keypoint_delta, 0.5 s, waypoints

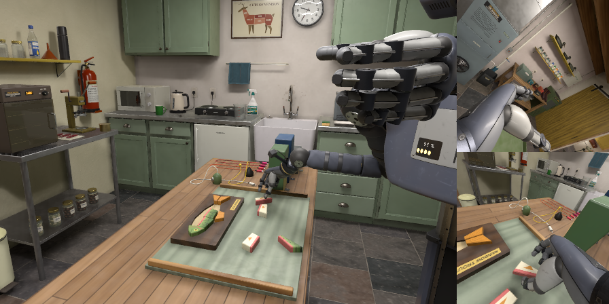R 146 478 1171, -40 91 -9, -27 -3 96, 32, tips 15 14 125, 15 79 126, 6 43 74, -10 41 66, -21 39 59. L 105 -12 312, -99 1 13, 13 -12 98, 96, tips 15 12 123, 21 -106 124, 4 -106 125, -13 -107 122, -28 -104 102. Base. Camera 1358, 0 26 97, 100 -1 0

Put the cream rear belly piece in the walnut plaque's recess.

R500508499498500509503501492t500506500i500493500m500500500r500500499l500500500 L500500500 B500500500
